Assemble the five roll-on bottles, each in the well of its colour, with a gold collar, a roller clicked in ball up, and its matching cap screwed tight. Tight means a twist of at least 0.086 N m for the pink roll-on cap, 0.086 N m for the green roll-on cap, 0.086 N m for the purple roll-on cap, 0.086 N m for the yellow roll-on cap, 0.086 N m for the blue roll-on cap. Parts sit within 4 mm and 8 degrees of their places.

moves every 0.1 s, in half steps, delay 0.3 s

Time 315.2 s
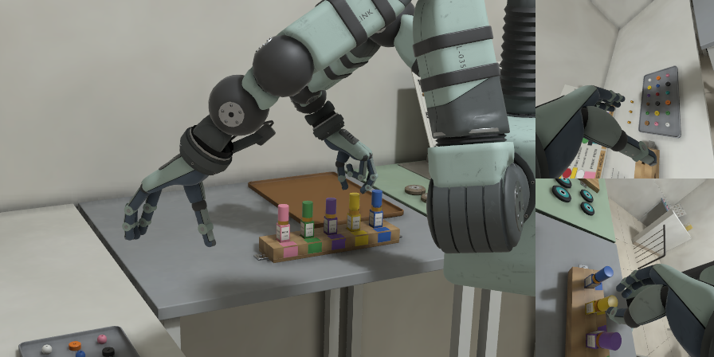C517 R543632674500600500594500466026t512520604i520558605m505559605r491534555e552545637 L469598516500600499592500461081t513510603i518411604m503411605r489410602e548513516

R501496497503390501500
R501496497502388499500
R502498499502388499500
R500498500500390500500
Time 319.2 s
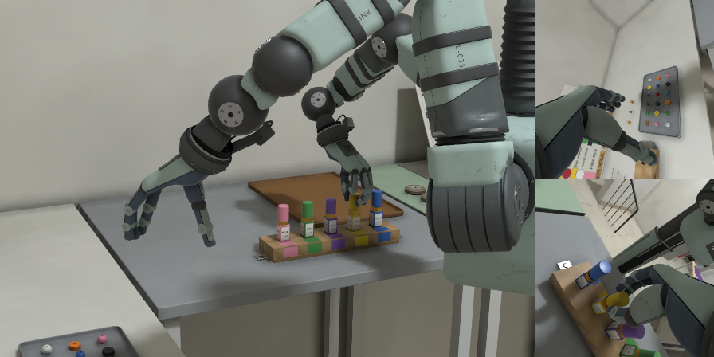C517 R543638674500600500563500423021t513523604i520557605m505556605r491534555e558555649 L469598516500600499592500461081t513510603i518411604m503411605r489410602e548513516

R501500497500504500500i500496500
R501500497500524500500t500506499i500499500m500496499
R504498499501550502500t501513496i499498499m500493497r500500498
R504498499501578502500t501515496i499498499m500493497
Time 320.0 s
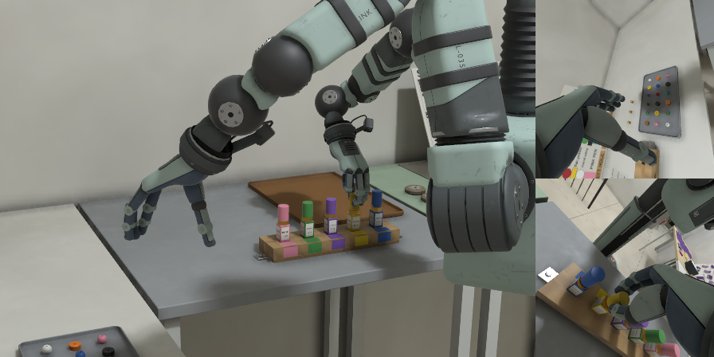C517 R543638674500600501525501403015t512526604i520553605m506553606r491534554e566553654 L469598516500600499592500461081t513510603i518411604m503411605r489410602e548513516

R501498497501606502500t501513496i499495498m500491497r500500498
R501498497500608500500t501514496i499494498r500500498
R501498497500608500500t501516495i499493498m500490496r500501498
R501498497501606502500t502517495r500501498
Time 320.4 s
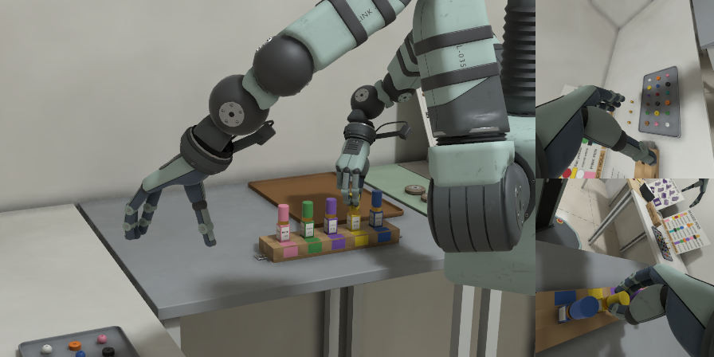C517 R543638674501600500449500414014t513526604i520553605m505553606r491534551e580546656 L469598516500600499592500461081t513510603i518411604m503411605r489410602e548513516

R499498498503606501500i499493498r500501498
R499498498502608499500t502517494r500501498e511460465
R499498498500608500500
R500498500500606500500
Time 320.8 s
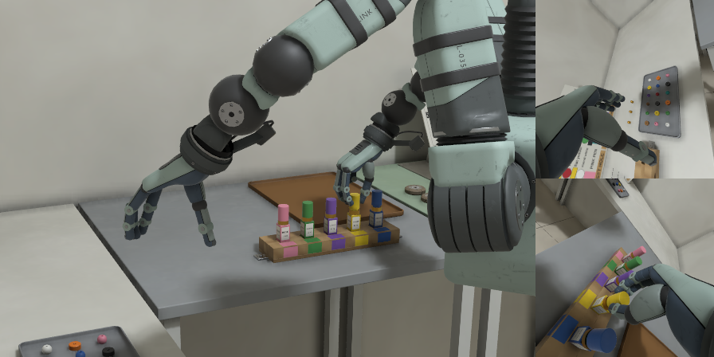C517 R543638673500600499403500475014t513526604i520552605m505553606r491535549e589536652 L469598516500600499592500461081t513510603i518411604m503411605r489410602e548513516

R500498500502604499500
R499498498503596501500
R497498499501590502500t501514496i499494498r500501500e405492427
R497498499501588502500t501512496i499495498m500491496e407502424
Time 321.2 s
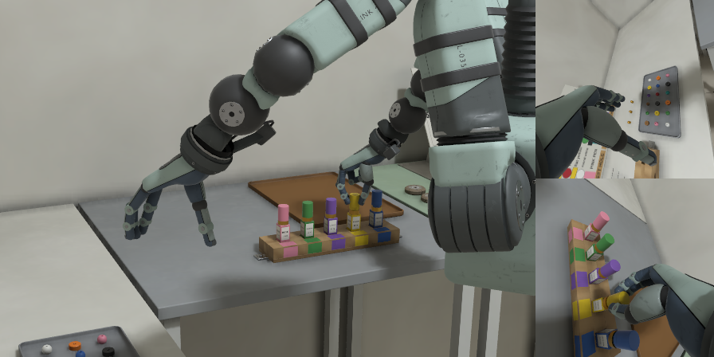C517 R543638674501600499414501551013t513527604i520552605m505553606r491536547e588528643 L469598516500600499592500461081t513510603i518411604m503411605r489410602e548513516

R500498500500590500500
R502498499500592500500t501514495
R500498500501600502500t501517495i499494498m499490496
R500498500501606502500t501517494
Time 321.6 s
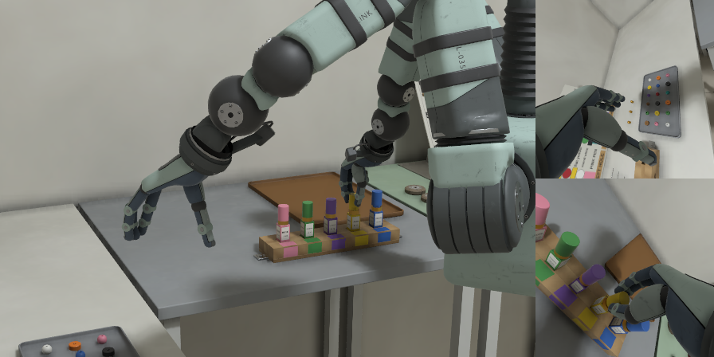C517 R543639673500600499462501593014t513526605i520552605m505553606r491536547e569526629 L469598516500600499592500461081t513510603i518411604m503411605r489410602e548513516

R503498501500610500500t501515495m499491496
R503498501500610500500t501517494m500490495
R503498501500610500500
R504500499500608500500m500490496
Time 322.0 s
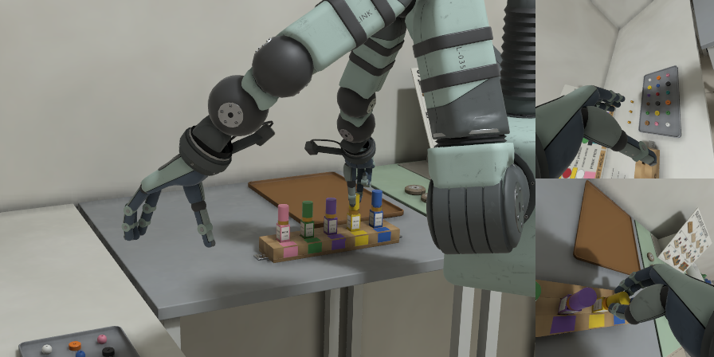C517 R542638674500600499534501594013t513526604i520552605m505553606r491537547e554530617 L469598515500600499592500461081t513510603i518411604m503411605r489410602e548513516

R504500499500608500500
R504500499500608500500
R504500499498608501500
R506500498498608501500
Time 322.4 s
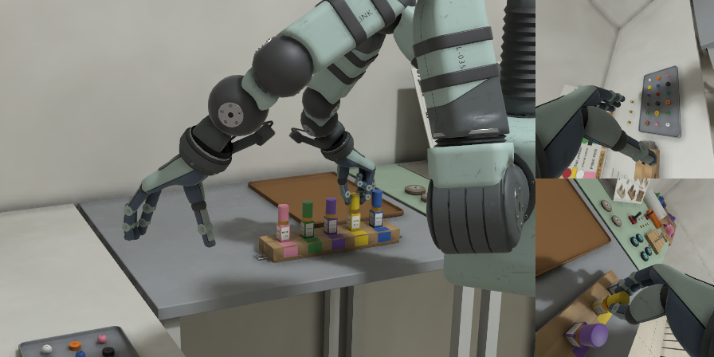C517 R543638674499600500591500542013t512526604i520552605m505553606r491537547e549538622 L469598515500600499592500461081t513510603i518411604m503411605r489410602e548513516

R506500498500608500500
R506500498500606500500
R503498497500588500500t501514495i499495498m500491496
R503498497498566501500t501512497
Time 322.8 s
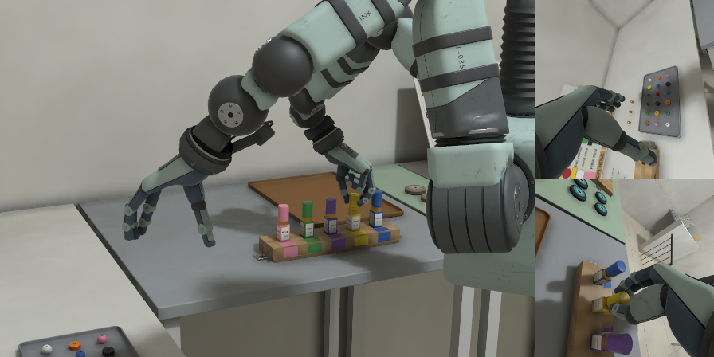C517 R543638674500600501594500465013t512527604i520552605m505553606r491537547e551546636 L469598516500600499592500461081t513510603i518411604m503411605r489410602e548513516

R501498497500536500500t501511497i500496499m500492497
R501498497
hold
hold
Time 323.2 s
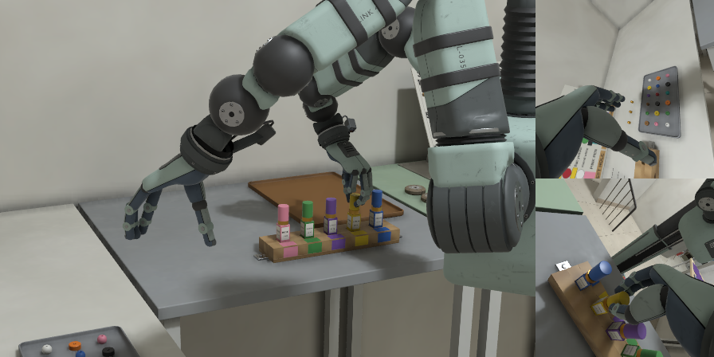C517 R543639674500600500559500419014t512526604i520552605m505553606r491537547e561552649 L469598516500600499592500461081t513510603i518411604m503411605r489410602e548513516

hold
hold
R501498497501502502500t501506498i499498499m500496498
R501498497501504502500t501500500i499500500m500499500
Rt500499500i500501500m500501500
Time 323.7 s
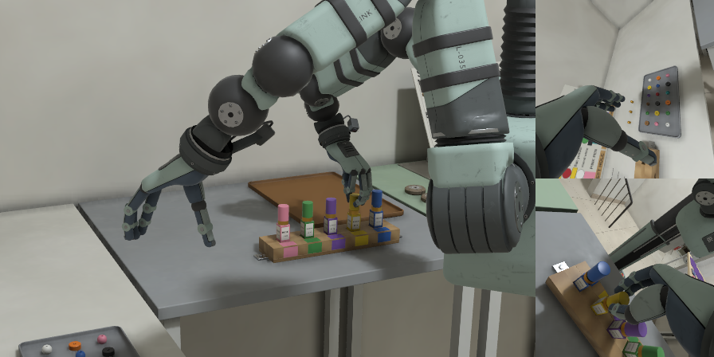C517 R543639674501600501557500418014t512526605i520552605m505553606r491537547e562553651 L469598516500600499592500461081t513510603i518411604m503411605r489410602e548513516

R501498497500496500500
R501496497500476500500t500499500i501501500m500501500
R501496497500450500500i500502500m500501500
R501494497500422500500t500495500i500505500m500506500
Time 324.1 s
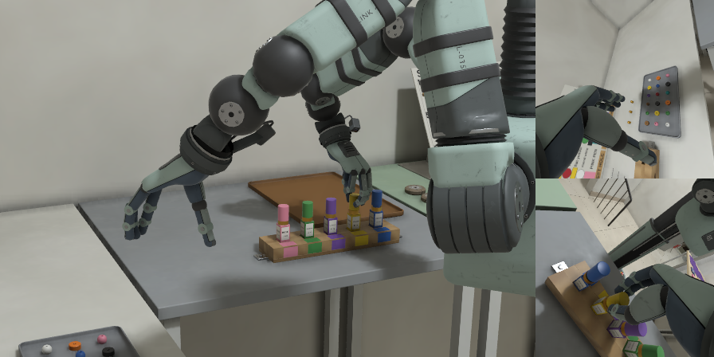C517 R543639674500600501556501417016t512524605i520553605m505553606r491537547e563552651 L469598516500600499592500461081t513510603i518411604m503411605r489410602e548513516

R501494496502402499500i500505500m500505499r500499504
R501494496502394499500t500497499
R501494497502392499500t500499500m501501500r500499504
R502494499500392500500m501500500r500499504
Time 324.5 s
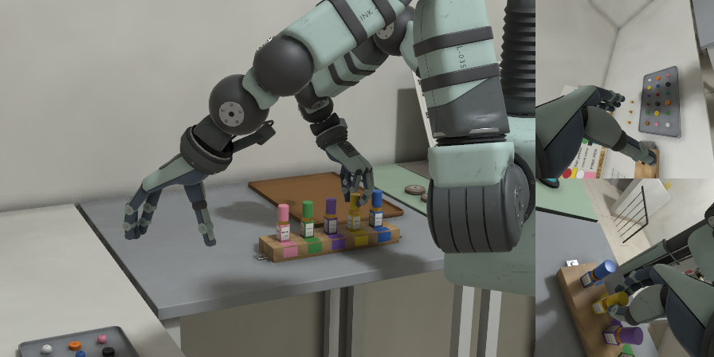C517 R543638674500600500580500440020t512523605i520555605m505556606r491537547e556550644 L469598516500600499592500461081t513510603i518411604m503411605r489410602e548513516

R502496499500390500500i499500500r500499504
R502498499500392500500r500499503
R502498499502392499500r500499502
R502498499502392499500
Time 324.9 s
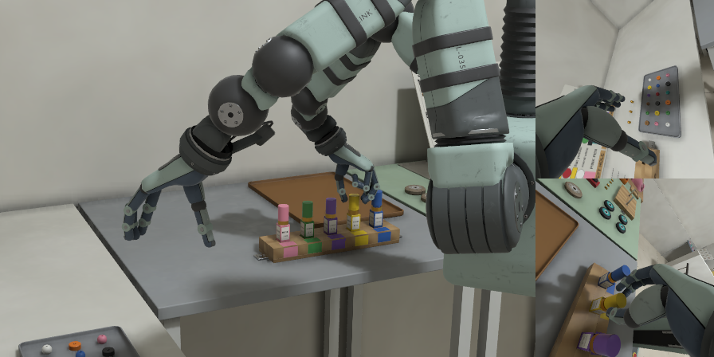C517 R543637674499600500599501514027t512520605i521559605m505559605r491535552e550541629 L469598515500600499592500461081t513510603i518411604m503411605r489410602e548513516

R502498499500392500500
R500498500501392502500
R500500500501392502500
R502500499500394500500e557474542
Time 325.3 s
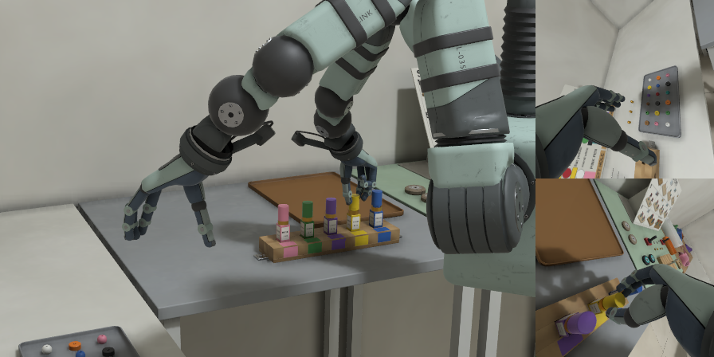C517 R543637674500600499559500580027t512519605i520559605m506559605r491534555e552533619 L469598515500600499592500461081t513510603i518411604m503411605r489410602e548513516

R503500501500398500500e553482543
R503500501501402502500e541494541
R501498502503404501500e529506543
R500496500502400499500e528516556
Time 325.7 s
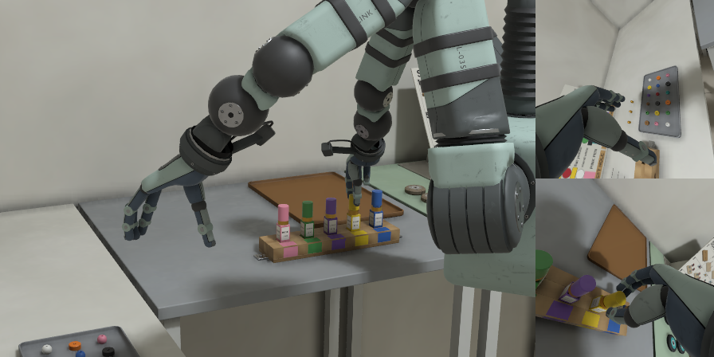C517 R543638673500600499486501599027t512519605i520559605m506559605r491534555e562526622 L469598515500600499592500461081t513510603i518411604m503411605r489410602e548513516

R500498500500396500500e543522572
R503500501500392500500
R503500501500390500500
R502498499500388500500
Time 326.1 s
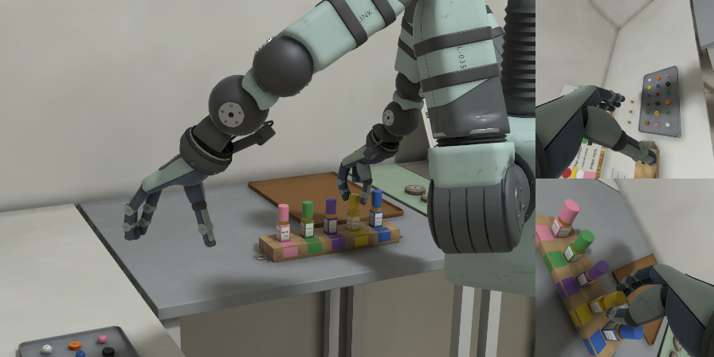C517 R543637674501600499425501566027t512519605i520559605m506559605r491534555e570527631 L469598515500600499592500461081t513510603i518411604m503411605r489410602e548513516

R501498497500388500500
R501498497500390500500
R501500497500392500500
R501500497499392498500
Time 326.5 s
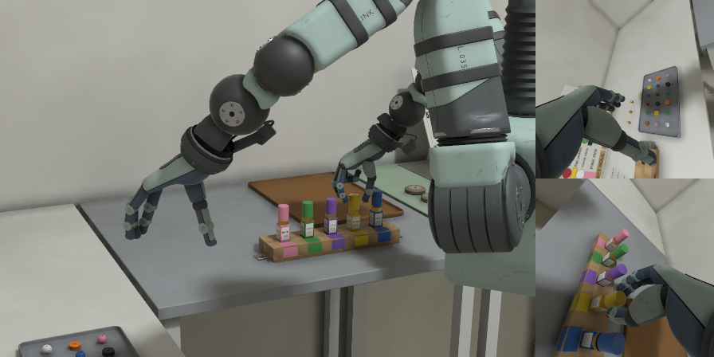C517 R543637674501600500400501493027t512519605i520559605m506559605r491534555e578533645 L469598516500600499592500461081t513510603i518411604m503411605r489410602e548513516

R503498497499392498500
R503498497500392500500
R501500497500392500500
R501502497501392497500e463542504
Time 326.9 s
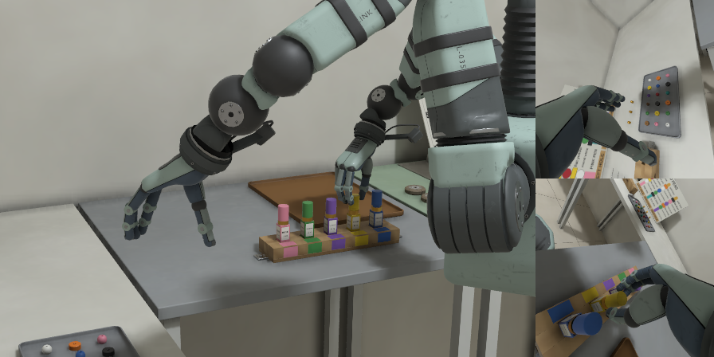C517 R543637674500600500436500423027t512519605i520559605m506559605r491534555e576544653 L469598516500600499592500461081t513510603i518411604m503411605r489410602e548513516

R501502497501392497500e452524484
R502502495500402500500
R502502495500420500500e438508462
R501500496500448500500
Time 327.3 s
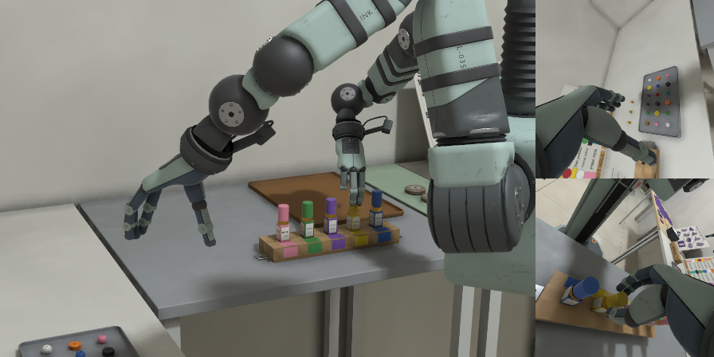C517 R543638674500600501509501400027t512519605i520559605m506559605r491534555e569554656 L469598516500600499592500461081t513510603i518411604m503411605r489410602e548513516

R501498496500478500500
R504500499t500505500i500498500m500496500
R504500499502502499500t500506500i500496500m500495500
R503498497502504499500t500506500m500495500
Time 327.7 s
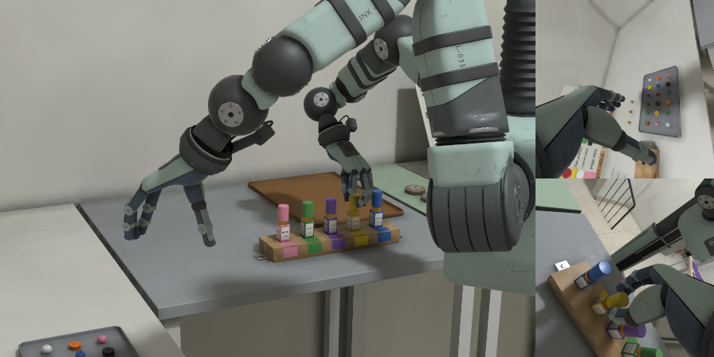C517 R543638674500600500562500422027t512519605i520559605m506559605r491534555e558556650 L469598516500600499592500461081t513510603i518411604m503411605r489410602e548513516

R501498497t500505500i500496500m500495500
R501498497t500501500i500496501m500499500
Ri500496500
Rt500504499i500501500m500498499
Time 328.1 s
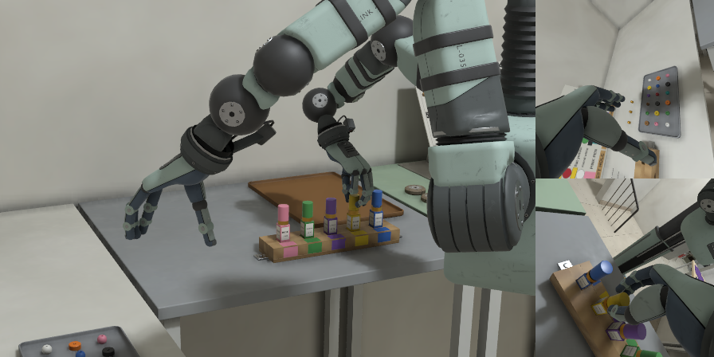C517 R543639674500600501563501422019t512524605i520556605m506555605r491534555e557556649 L469598516500600499592500461081t513510603i518411604m503411605r489410602e548513516

Rt501510497i500498499m500495498r500500499
Rt501515495i499496498m499492497r500500497
Rt501511497i500497499m499493498
Rt501511497i499496499m499492497
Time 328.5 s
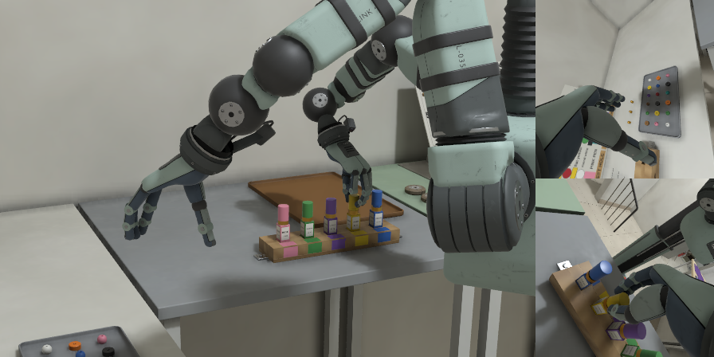C517 R543639674500600501563501422017t512524605i520552605m506555606r491534555e557556649 L469598516500600499592500461081t513510603i518411604m503411605r489410602e548513516

Rt501512497r500500498
Rm500492497r500500498
R501498496r500500498
Rr500500498
hold
Rt500512496r500501498
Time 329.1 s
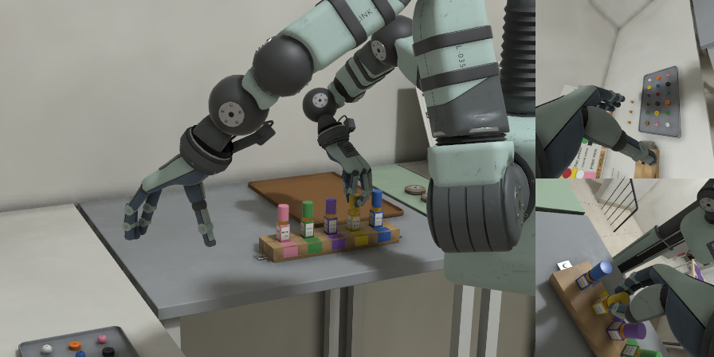C517 R543639674500600501563501422014t513527605i519552605m505554606r491534551e557556649 L469598516500600499592500461081t513510603i518411604m503411605r489410602e548513516

hold
R501498497500504500500
R503498497500524500500r500501499
R503498497500548500500
R503498497500576500500
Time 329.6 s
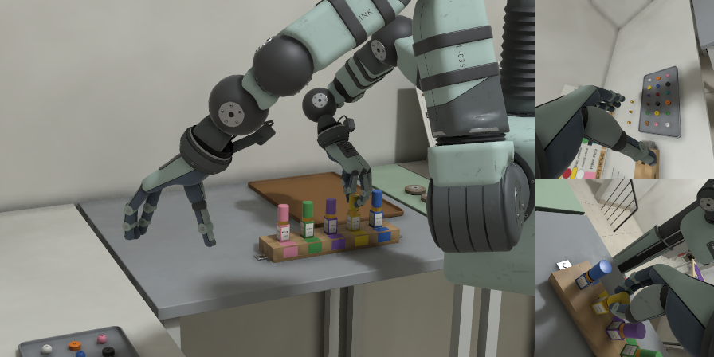C517 R543639674500600501563501422014t513527605i519552605m505554606r491535549e557556649 L469598516500600499592500461081t513510603i518411604m503411605r489410602e548513516

R503498497501598502500
R503498497501606502500
R502498495498606501500
R501498496498606501500
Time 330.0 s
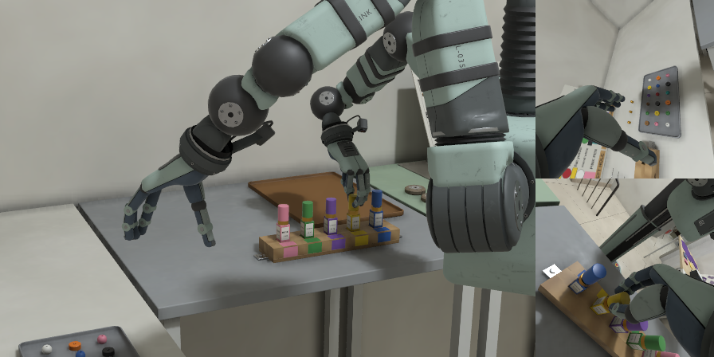C517 R543639674501600501535501406014t512527605i519552605m505554606r491535548e565554654 L469598516500600499592500461081t513510603i518411604m503411605r489410602e548513516

R499498496501606502500t501513495i500495498m500491496r500501499e554452490
R501498496503608501500t501515495i499494498m500490496
R501498497500606500500t501516495m500489496
R501498497500606500500
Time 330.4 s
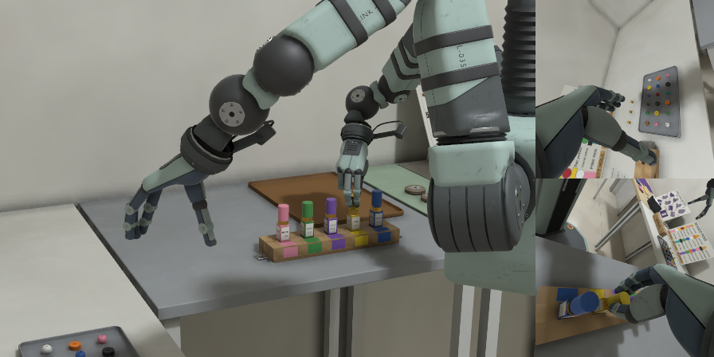C517 R543639673501600500459500409014t512527604i519552605m505554606r491535548e578547656 L469598516500600499592500461081t513510603i518411604m503411605r489410602e548513516

R499498498500608500500t501517494
R499498498503606501500
R499498498503606501500
R500496500502604499500
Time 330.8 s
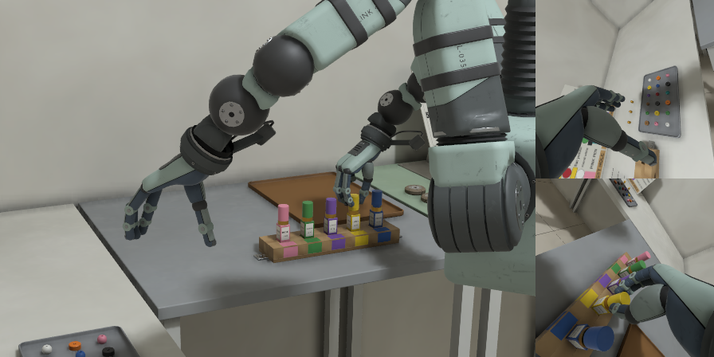C517 R543639673501600499406500465014t512527604i519552605m506554606r491536547e587536651 L469598516500600499592500461081t513510603i518411604m503411605r489410602e548513516

R498496501500602500500
R497498499501596502500
R499498498501590502500e414492428
R499498498500588500500
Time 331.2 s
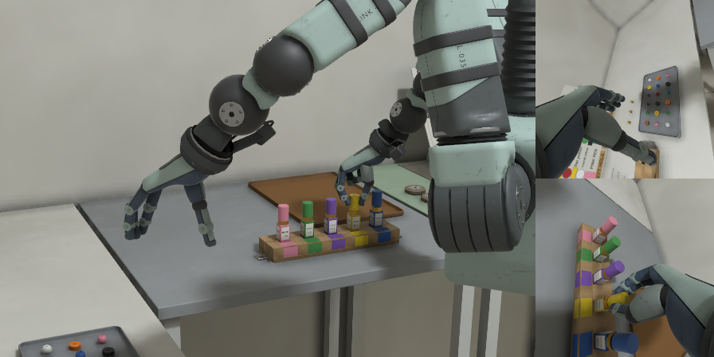C517 R543639673501600499409501541013t512527604i519552605m506554606r491536547e585528642 L469598516500600499592500461081t513510603i518411604m503411605r489410602e548513516

R499496498500588500500
R500498500501592502500t503516495m499489495
R500498500501598502500
R500498500500606500500
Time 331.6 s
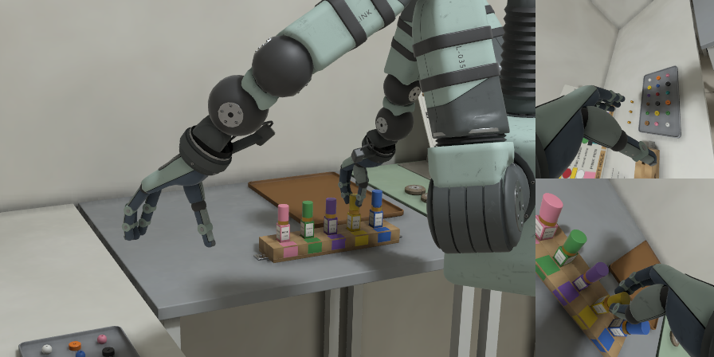C517 R543639673500600499453501588013t511527604i519552605m506554606r491536547e567526628 L469598516500600499592500461081t513510603i518411604m503411605r489410602e548513516

R503498501500608500500
R503500501500610500500
R502500499500608500500
R504500499500608500500
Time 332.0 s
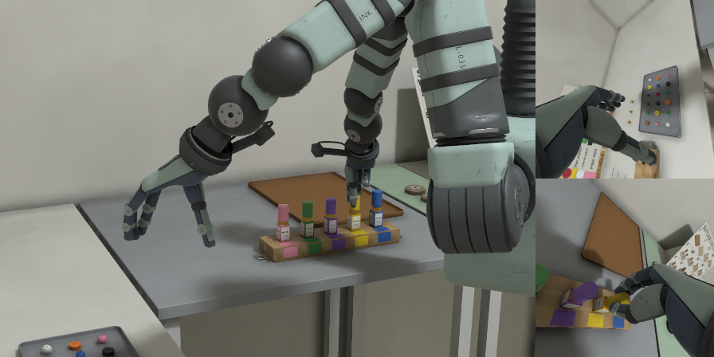C517 R542639673500600499521501598013t513527605i519552605m505554605r491536547e553531615 L469598515500600499592500461081t513510603i518411604m503411605r489410602e548513516

R504500499500608500500
R504500499500606500500
R504498499500588500500
R504498499498566501500
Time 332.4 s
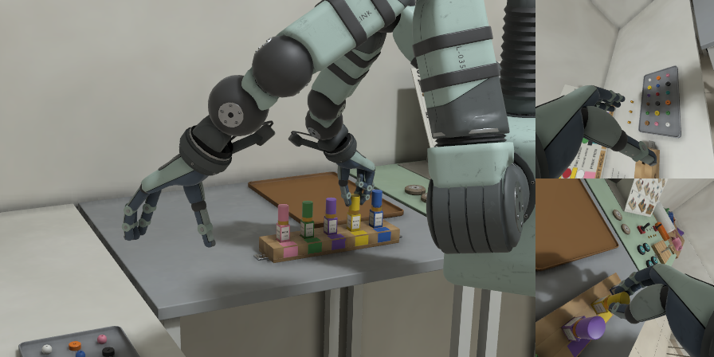C517 R542639674500600500584500554013t513527605i519552605m505554605r491536547e548538620 L469598515500600499592500461081t513510603i518411604m503411605r489410602e548513516

R504498499498536501500t500516494
hold
hold
R502500495500514500500t501519493i499493497m500488495
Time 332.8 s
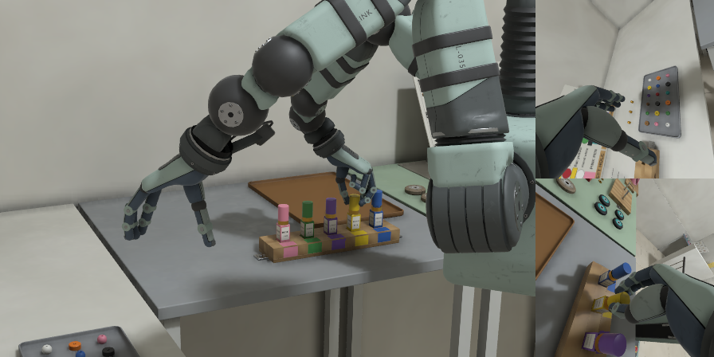C517 R542639674500600500600500493013t513527605i519552605m505554605r491536547e549544631 L469598516500600499592500461081t513510603i518411604m503411605r489410602e548513516

R503500497500530500500t502521492i499491497m500487495
R502500499500538500500t502522491m500487494
R501500497500538500500t502523491m500486494
R501498496501538502500
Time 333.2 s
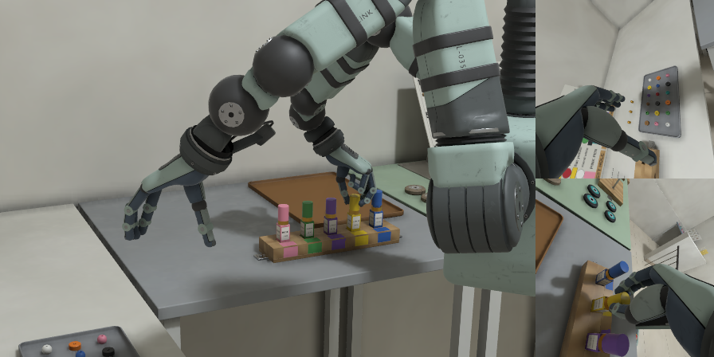C517 R543639674500600500599500484013t512527604i519552605m505554605r491536547e550545633 L469598515500600499592500461081t513510603i518411604m503411605r489410602e548513516

R503498497500538500500t503522491
R503498497500538500500i499493497m498487494
R501498496500538500500t504521492m498487494
R501498496500538500500t505520493i499494498
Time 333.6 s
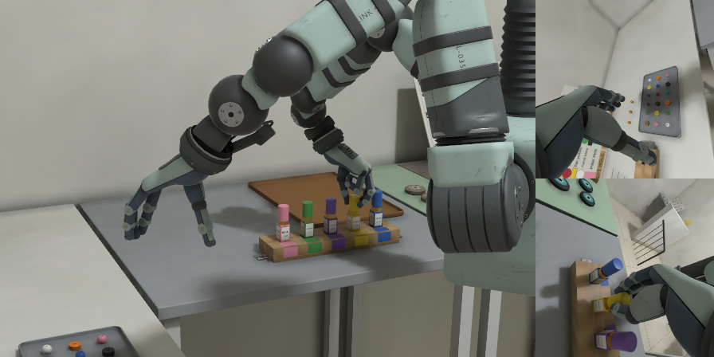C517 R543639674500600500590500457013t511527604i520551604m506554606r491536547e553548639 L469598516500600499592500461081t513510603i518411604m503411605r489410602e548513516

R501498496500538500500
R500498494500538500500
R501498496500536500500i498495498
R501498496500524500500
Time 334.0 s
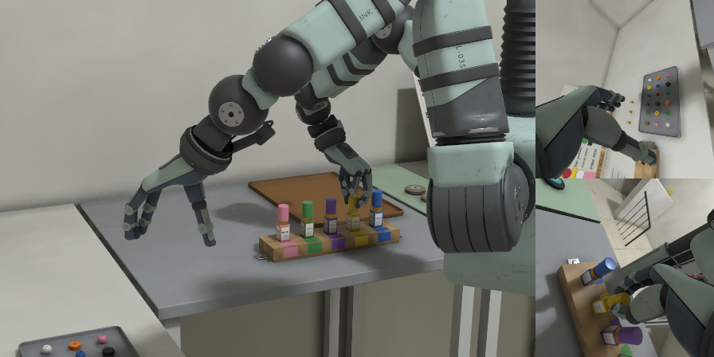C517 R543639674500600500575500434013t510527604i520550604m505554606r491536547e557550645 L469598516500600499592500461081t513510603i518411604m503411605r489410602e548513516

Rt507519493m499488494
Ri499496499
Rt508519493
R498498494501500502500t506515495i499497499m500490496
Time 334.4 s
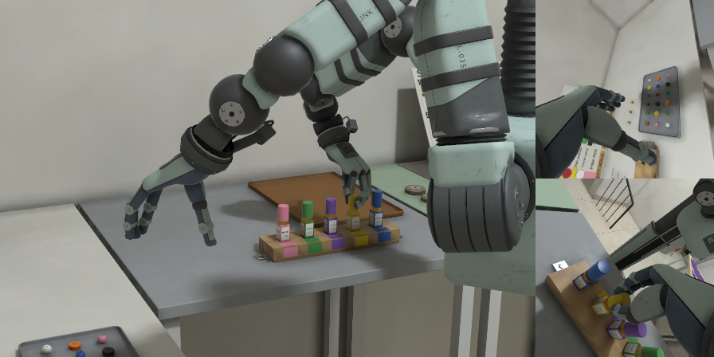C517 R543639673501600500558500418013t509527604i519550604m505554606r491536547e562552650 L469598516500600499592500461081t513510603i518411604m503411605r489410602e548513516

R498498494501502502500t501505499i500499499m500497499
Rt499499500i500500499m500501500
R498498494500502500500i500501500
R499498496t499499500m500501500
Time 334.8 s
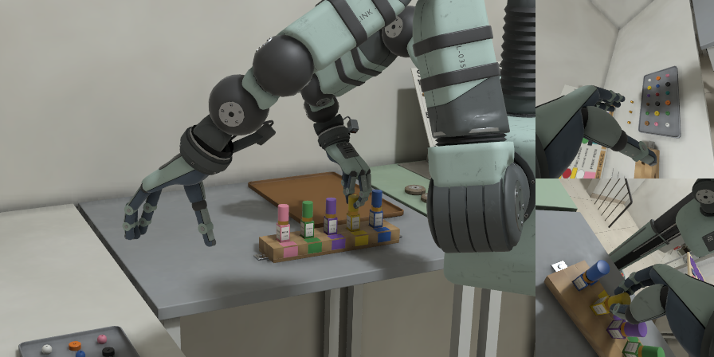C517 R543639673500600501557500418013t511527604i519550604m505554605r491536547e562552651 L469598516500600499592500461081t513510603i518411604m503411605r489410602e548513516

R502498499i499501500m500501500
R504498501500494500500t499498500i499502500m500503500
R504498499500474500500t500494499i500506500m500504500r500499502
R501500497500448500500t502495500i500508501r500498505
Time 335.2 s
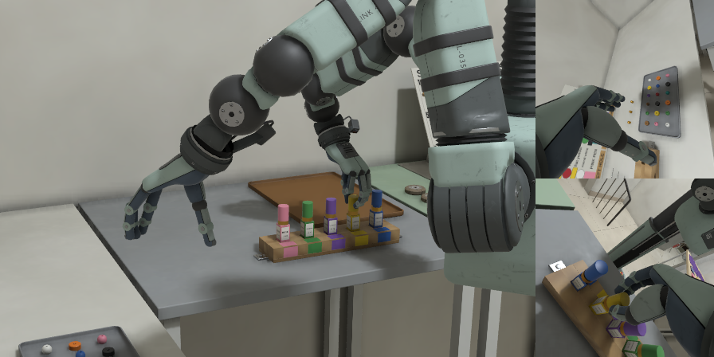C517 R542639673500600501555500417017t510524605i520552604m505556605r491536547e563552651 L469598516500600499592500461081t513510603i518411604m503411605r489410602e548513516

R501498497501420502500i501505501m500501500r500498505
R501498497500404500500t502499500i500501501r500498506
R501496497502410499500
R501498497502432499500t501501500i500499500r500500503
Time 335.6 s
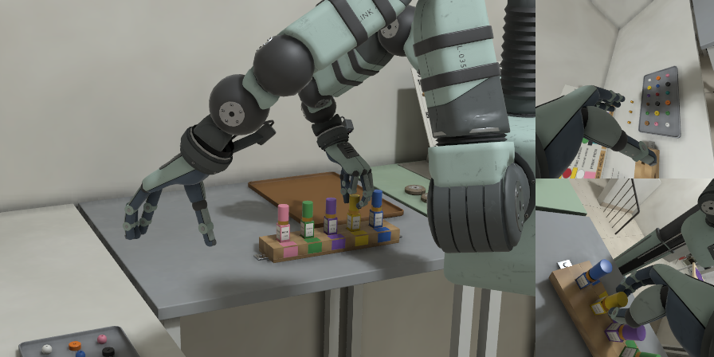C517 R543639674500600500570500428025t510520604i519557605m505559606r491535549e558551647 L469598516500600499592500461081t513510603i518411604m503411605r489410602e548513516

R502498499500462500500
hold
hold
hold
